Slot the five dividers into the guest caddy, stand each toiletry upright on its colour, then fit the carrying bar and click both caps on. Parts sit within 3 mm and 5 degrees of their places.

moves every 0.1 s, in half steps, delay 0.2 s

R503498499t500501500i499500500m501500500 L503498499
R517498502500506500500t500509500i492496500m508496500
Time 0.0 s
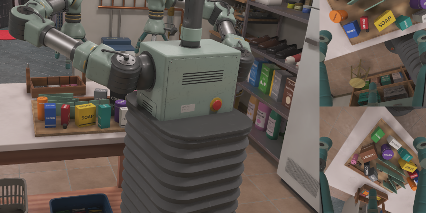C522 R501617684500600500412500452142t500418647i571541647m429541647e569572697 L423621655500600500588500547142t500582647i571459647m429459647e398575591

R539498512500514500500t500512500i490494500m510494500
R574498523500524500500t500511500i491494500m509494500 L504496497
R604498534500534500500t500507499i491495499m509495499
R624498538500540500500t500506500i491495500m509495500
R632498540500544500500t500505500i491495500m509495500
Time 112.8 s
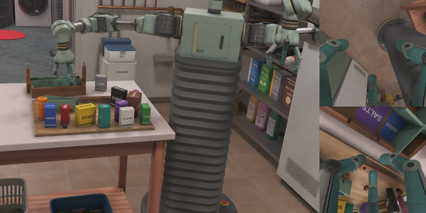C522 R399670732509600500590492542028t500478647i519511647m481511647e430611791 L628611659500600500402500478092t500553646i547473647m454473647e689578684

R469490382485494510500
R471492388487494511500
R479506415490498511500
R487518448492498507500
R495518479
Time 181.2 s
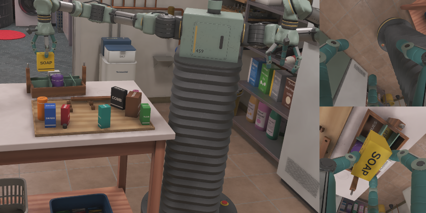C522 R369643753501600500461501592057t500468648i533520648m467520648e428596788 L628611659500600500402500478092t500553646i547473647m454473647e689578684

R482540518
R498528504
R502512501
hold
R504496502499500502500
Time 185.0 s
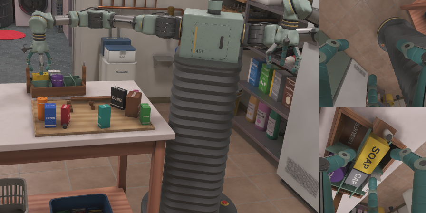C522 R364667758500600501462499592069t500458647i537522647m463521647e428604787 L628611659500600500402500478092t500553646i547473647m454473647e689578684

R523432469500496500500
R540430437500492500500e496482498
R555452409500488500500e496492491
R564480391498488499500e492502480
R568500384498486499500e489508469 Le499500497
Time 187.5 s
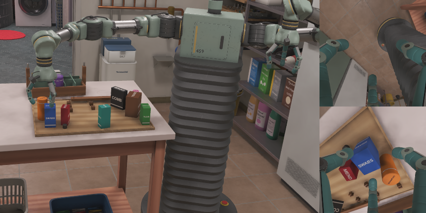C522 R396666654501600500430500572076t500454647i540523647m460523647e432601715 L628611659500600500402500478092t500553646i547473647m454473647e689578684

hold
R504496502500498500500
R503504504
R501516503500500500500
R501528503
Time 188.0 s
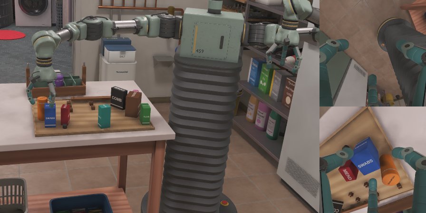C522 R396666654500600500430500571076t500454647i540523647m460523647e432601715 L628611659500600500402500478092t500553646i547473647m454473647e689578684

R502532501
R504526502
hold
R503502504
hold
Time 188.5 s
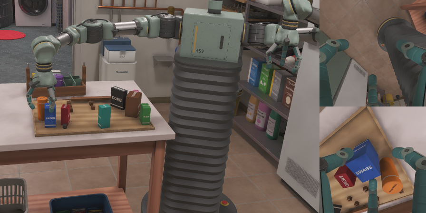C522 R396672654501600500430500571076t500454647i540523647m460523647e433604714 L628611659500600500402500478092t500553646i547473647m454473647e689578684

hold
hold
hold
Rt500506500i497499500m504497500
hold
Rt500506500
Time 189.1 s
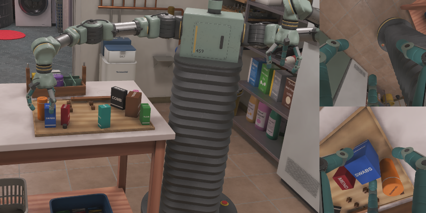C522 R396672654501600500430500571074t500455647i540523647m461523647e433604714 L628611659500600500402500478092t500553646i547473647m454473647e689578684

Rt500505500m504498500
Rt500505500m504498500
Rt500505500
Rt500506500
Rt500507499
Rt500508498
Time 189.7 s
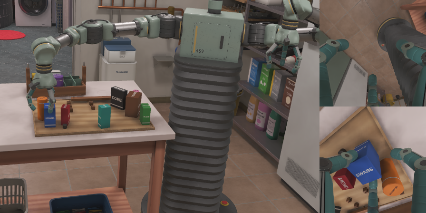C522 R396672654501600500430500571065t500462647i538522647m465522647e433604714 L628611659500600500402500478092t500553646i547473647m454473647e689578684

Rt500508498
Rt500508497
hold
hold
R503474504
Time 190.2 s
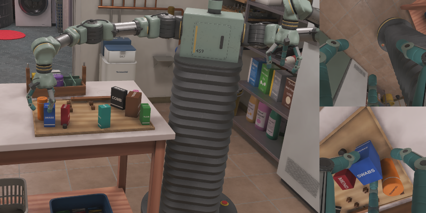C522 R396672654501600500430500571064t500467646i538522647m463524647e433604714 L628611659500600500402500478092t500553646i547473647m454473647e689578684

R504448505
R505414507500504500500
R511398513500510500500
R519392524500520500500
R526400536500528500500
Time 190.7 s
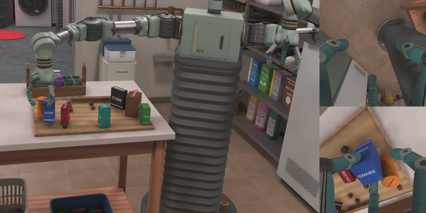C522 R396663655501600500431500572064t500468646i538522647m463525648e432598716 L628611659500600500402500478092t500553646i547473647m454473647e689578684

R532426546500536500500
R534454552500542500500
R536478553500544500500
R536490553501546498500
R537494554501546498500
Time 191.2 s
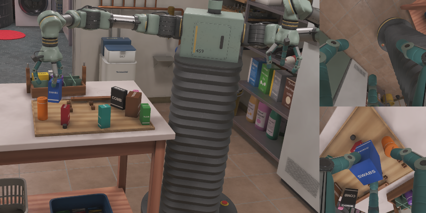C522 R402646663500600500451500587064t500468646i538522647m463525648e426593731 L628611659500600500402500478092t500553646i547473647m454473647e689578684

R537496554501546498500
R535496554500546500500
R533496553500546500500
R530496554500546500500
R530496554501546498500
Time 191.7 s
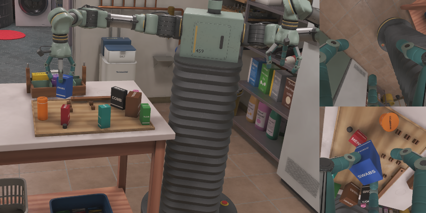C522 R409646674500600500484500599064t500468646i538522647m463525648e423595745 L628611659500600500402500478092t500553646i547473647m454473647e689578684

R527496555501546498500
R527496555501546498500
R526494554500546500500
R524494553500546500500
R521496554500546500500
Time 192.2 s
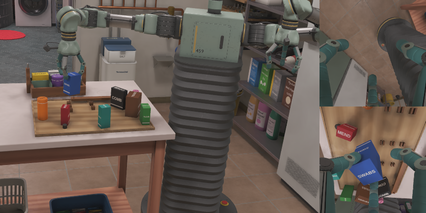C522 R415645686500600500520500598064t500468646i538522647m463525648e423598757 L628611659500600500402500478092t500553646i547473647m454473647e689578684

R520496556501544498500
R518496557501544498500
R516496556501546498500
R514496555500546500500
R511496556500546500500
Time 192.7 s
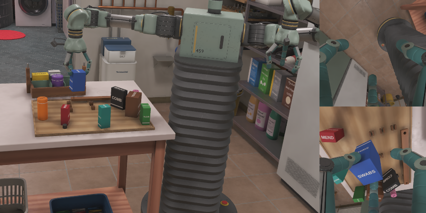C522 R419645698501600500552500585064t500468646i538522647m463525648e423600769 L628611659500600500402500478092t500553646i547473647m454473647e689578684

R510496555502544501500e511516544
R509496557503546499500e510518541
R504496556501546498500
R502496557501546498500
R497496557500544500500
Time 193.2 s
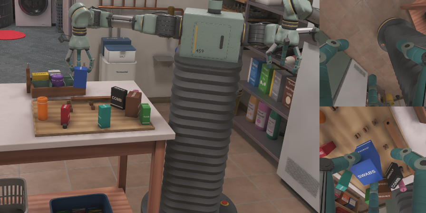C522 R421645710500600500579500562064t500468646i538522647m463525648e426603780 L628611659500600500402500478092t500553646i547473647m454473647e689578684

R497496557502544501500
R493496557502546501500
R490496558500546500500
R485496558500546500500e520494551
R483496559500546500500e521488550
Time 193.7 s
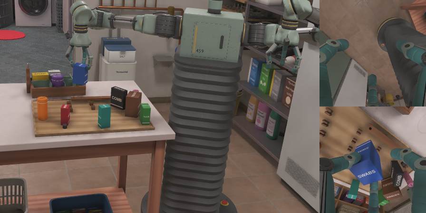C522 R419645723500600500595500530064t500468646i538522647m463525648e429606790 L628611659500600500402500478092t500553646i547473647m454473647e689578684

R478496559502546501500e521490542
R476496558500546500500e522494543
R476496558500544500500e521492538
R476498559500544500500e523494542
R476496559502546501500
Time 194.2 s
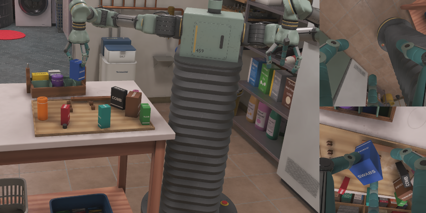C522 R415644735501600500600499495064t500468646i538522647m463525648e435604801 L628611659500600500402500478092t500553646i547473647m454473647e689577684

R476494559500546500500
R476496558500546500500e523490534
R476498558500544500500
R476496558502544501500
R478498554502542501500
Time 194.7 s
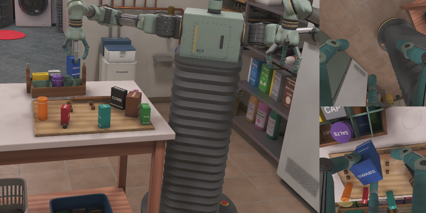C522 R409644748501600500592499461064t500468646i538522647m463525648e440603809 L628611659500600500402500478092t500553646i547473647m454473647e689578684

R485512542500532500500
R491524525500520500500
R498524512
hold
hold
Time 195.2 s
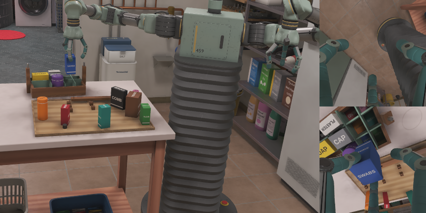C522 R405647757501600500579499439064t500468646i538522647m463525648e443605813 L628611659500600500402500478092t500553646i547473647m454473647e689578684

hold
hold
R500500504496496503500
R498502508494494503500
R496506512492492503500
R496510512490492502500
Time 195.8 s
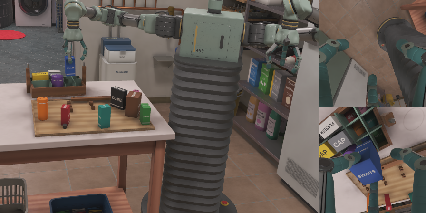C522 R404649757500600500580500440064t500468646i538522647m463525648e444606814 L628611659500600500402500478092t500553646i547473647m454473647e689578684

R497530510493492501500
R499548506e511542506
R503554504
R502548501
R502552501
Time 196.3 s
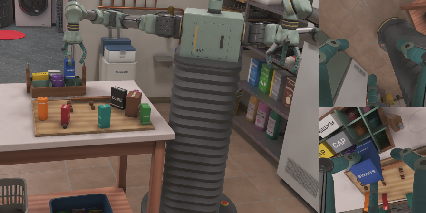C522 R403655759500600495583497444064t500468646i538522647m463525648e446613816 L628611659500600500402500478092t500553646i547473647m454473647e689578684

R504562502
R504568502
R504560502
R502538501
hold
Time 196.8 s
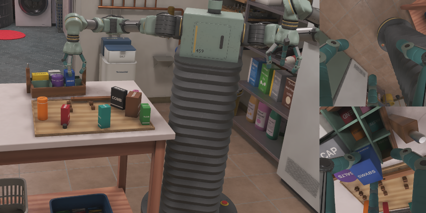C522 R403669759500600495583497444064t500468646i538522647m463525648e448620816 L628611659500600500402500478092t500553646i547473647m454473647e689578684

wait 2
R501500503t500500501m502497500
Rt500501500m501500500
Rt500499500i501501500m499501500
R501494503t500497500i503502500m497501500
R502474501t500496500i504502500m496501500e496494498
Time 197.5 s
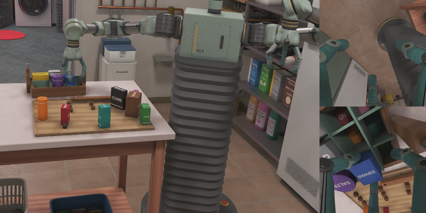C522 R403673759499600495583498444065t500467646i538522647m462526648e448621816 L629611659500600500402500478092t500553646i547473647m454473647e689578684

R503452495500498500500t500490500i504502500m495501500
R505446464500488500500t500491500i501500499m498499499
R510456429502476501500t500493500i498499499m501497499
R516474393502464501500t500497501i498499500m503496500e442480434
R518488376502458501500t500498501m502497500e437484417
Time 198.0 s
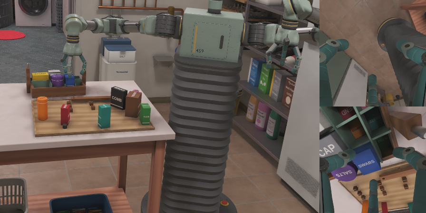C522 R404665754499600495586498449077t500456646i541523646m458525647e444617813 L628611659500600500402500478092t500553646i547473647m454473647e689578684

R518496367502454501500e437486406
R516496366501454503500e440482399
R518496367501454503500e444478391
R519496370501456503500
R519496370502456501500
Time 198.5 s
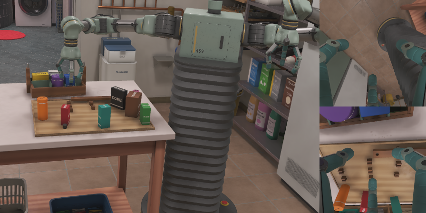C522 R407664724500600497598499481075t500454647i540523647m460523647e431613793 L628611659500600500402500478092t500553646i547473647m454473647e689578684

R518496367502456501500
R518496367502454501500
R518496367502454501500
R520496368500454500500
R518496367500456500500
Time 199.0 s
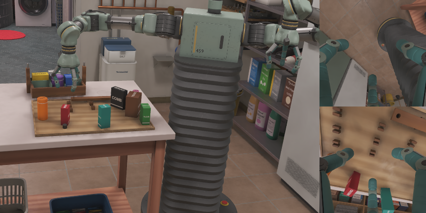C522 R411664695500600499599500516075t500454647i540523647m460523647e423602765 L628611659500600500402500478092t500553646i547473647m454473647e689578684

R519496370500456500500e511458359
R518498376500458500500e520464364
R513508407499468502500
R509520444499480502500
R505520478
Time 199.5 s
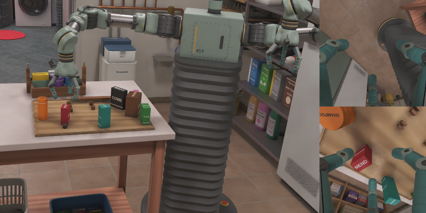C522 R415665666501600501588499547075t500454647i540523647m460523647e425593735 L628611659500600500402500478092t500553646i547473647m454473647e689578684

hold
hold
hold
hold
R502510501500498500500t500504500i496498500m504498500
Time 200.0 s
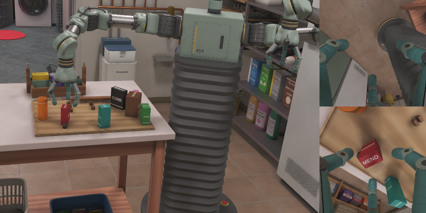C522 R415668663500600500587500550075t500454647i540523647m460523647e426594732 L628611659500600500402500478092t500553646i547473647m454473647e689578684

R500522500t500512500i489494500m511494500
R499532502t500512500m511494500
R501530503t500502499i498499499m503499499
R501520503t500506499i493496498m507496498
Rt500502500i498499500m502499500
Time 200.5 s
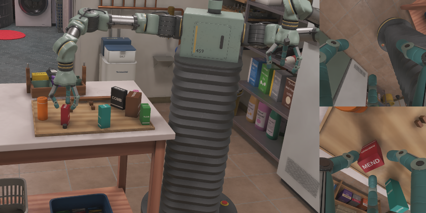C522 R415673663500600500586499551054t500465647i531518647m469518647e426596731 L628611659500600500402500478092t500553646i547473647m454473647e689578684

Rt500505499i494496499m506496499
Rt500501501i499499501m501499501
Rt500503500i497498500m503498500
Rt500502501i498499501m502499501
Rt500502501
Rt500502501i498499501m502499501
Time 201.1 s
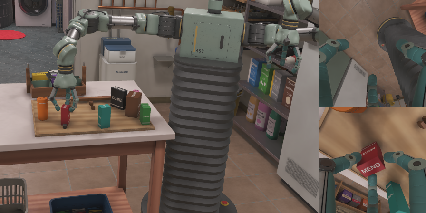C522 R415674663500600500586500551042t500470647i525514647m475514647e426596730 L628611659500600500402500478092t500553646i547473647m454473647e689578684

Rt500503501i498499501
Ri497498500m502499501
Rt500504500i496498499
Rt500504500m502499500
Rt500505500m503498500
Rt500505499i497498499
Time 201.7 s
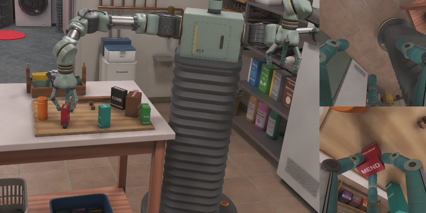C522 R415674663500600500586499551034t500475648i521513647m477513648e426596731 L628611659500600500402500478092t500553646i547473647m454473647e689578684

Rt500506498m503498499
Rt500508497i497497499m504498499
hold
Rt500508497i497496499
hold
R503494504
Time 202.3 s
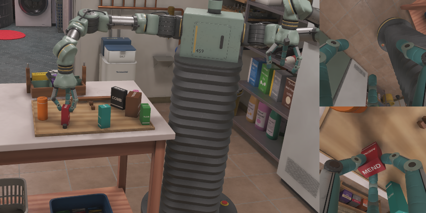C522 R415674663500600500586499551032t500478648i521513647m478514649e426596731 L628611659500600500402500478092t500553646i547473647m454473647e689578684

R502476505
R500452509500502500500
R496426529500508500500
R492416554500516500500
R487428586500524500500
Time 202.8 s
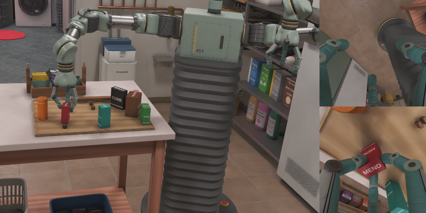C522 R415669664501600500587499550032t500479647i522513647m478515649e426594733 L628611659500600500402500478092t500553646i547473647m454473647e689578684

R481450610500532500500
R478468624500536500500
R476476627500538500500
R478478628500538500500
R478478628503538499500e511554603
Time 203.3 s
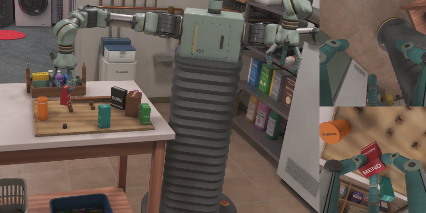C522 R410657685500600499595500531032t500479647i522513647m478515649e423598757 L628611659500600500402500478092t500553646i547473647m454473647e689578684

R478478628503536499500e517556597
R479478627503536499500
R478480628502536501500
R478478628502538501500e529504595
R477478630502538501500e533482596
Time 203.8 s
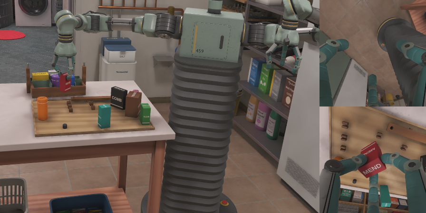C522 R405653713501600500600499502032t500479647i522513647m478515649e426610781 L628611659500600500402500478092t500553646i547473647m454473647e689578684

R478476628503538499500e537466596
R478476628500538500500e538470586
R476476627500538500500e541468580
R476478627500538500500
R475478629502536501500
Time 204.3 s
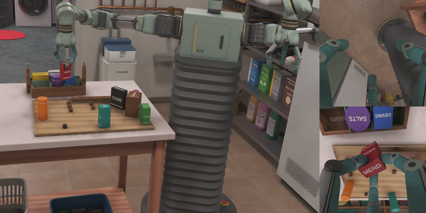C522 R399649741500600500596499473032t500479647i522513647m478515649e435605802 L628611659500600500402500478092t500553646i547473647m454473647e689578684

R478478628502536501500
R479480627502536501500
R482498612500534500500e536498544
R485516594500528500500e530512534
R491536556e519530519
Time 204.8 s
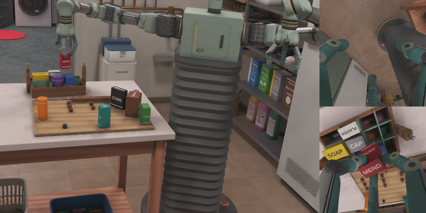C522 R393645769500600500585500447032t500479647i522513647m478515649e445601816 L628611659500600500402500478092t500553646i547473647m454473647e689578684

R497540528
R501530507
hold
hold
hold
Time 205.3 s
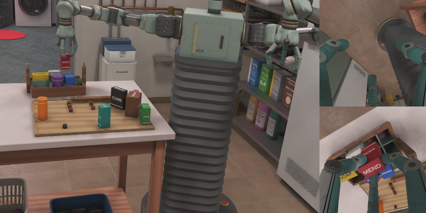C522 R391652779501600500579499439032t500479647i522513647m478515649e448606819 L628611659500600500402500478092t500553646i547473647m454473647e689578684

hold
R502496501
R502498501498502499500
R501502503496506498500
R502506505495508497500
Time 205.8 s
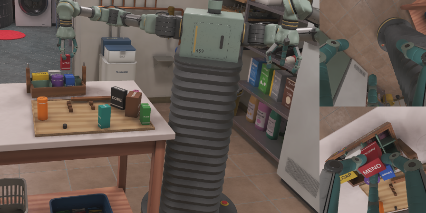C522 R391652779501600500579499439032t500479647i522513647m478515649e448606819 L628611659500600500402500478092t500553646i547473647m454473647e689578684

R503510508493508496500
R503518506493506496500
R503532504
R502542501
R502544501
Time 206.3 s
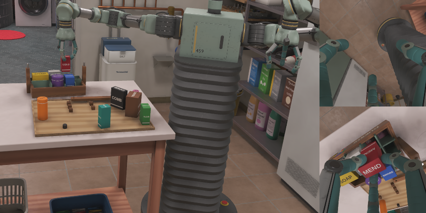C522 R391656780503600496576495435032t500479647i522513647m478515649e448609819 L628611659500600500402500478092t500553646i547473647m454473647e689578684

R502548501
R503556504e508544497
R503562504e510542498
R503560504e509530500
R502544501e504514500
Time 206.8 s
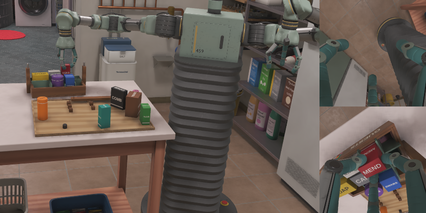C522 R391668780503600495576495435032t500479647i522513647m478515649e449617819 L628611659500600500402500478092t500553646i547473647m454473647e689578684

R502522501
hold
hold
R502500501t500503499i499499499m503497499
Rt500501500i499500500m501499500
Rt500499500i501500500m499500500
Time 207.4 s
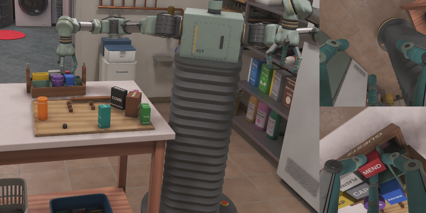C522 R391674779503600495576495435033t500478648i522514647m478515649e450619818 L628611659500600500402500478092t500553646i547473647m454473647e689578684

R502494501t500498500i502501500m498501500
R502476501t500497500i503501500m497502500
R502456501t500496500i504502500m496502500
R501442503t500494500m497500499
R504442502t500496499i501500499m499499498
R504458502i499499499m500498498
hold
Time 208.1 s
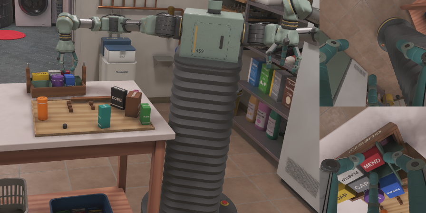C522 R391667779503600495576495435043t500472647i526515647m474517648e449614819 L628611659500600500402500478092t500553646i547473647m454473647e689578684

Rm500499500
hold
Rm501499500
B499500500
B493498503
B483494509
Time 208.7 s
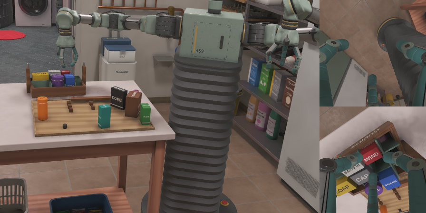C522 R391664779503600495576495435042t500471647i525515646m475515647e449612819 L628611659500600500402500478092t500553646i547473647m454473647e689578684

B470489516
B458485521
B448481525
B442479529
B439478531
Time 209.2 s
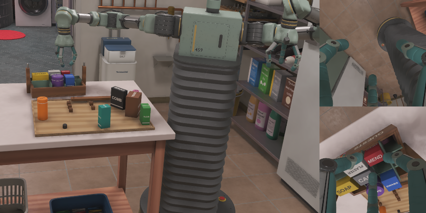C522 R388663785503600496579495439041t500471647i525515646m475514647e442612830 L631612676500600500404500473092t500553646i547473647m454473647e689578709

B439478531
B443478529
B449481526
B457484522
B467488517
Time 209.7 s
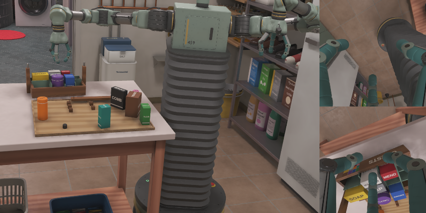C522 R377664798504600496585494448041t500471647i525515646m475514647e427612847 L630611716500600500407500463092t500553646i547473647m454473647e685578753

B479492511
hold
hold
hold
hold
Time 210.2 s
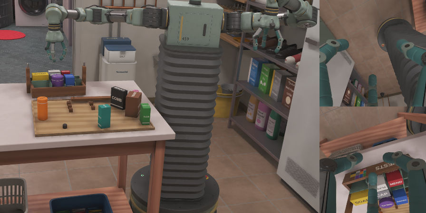C522 R373664803504600496587494452041t500471647i525515646m475514647e421612852 L629611732500600499409500459092t500553646i547473647m454473647e683578767

hold
hold
hold
hold
hold
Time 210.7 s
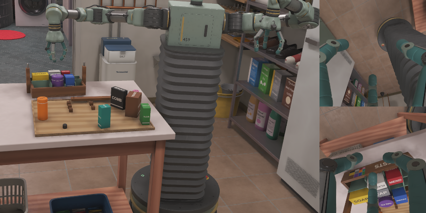C522 R373664802504600496587495452041t500471647i525515646m475514647e422612852 L629611731500600500409500459092t500553646i547473647m454473647e683578767

hold
hold
hold
R508484493t500501500i499499500m502499500
R518472478500498500500m501500500
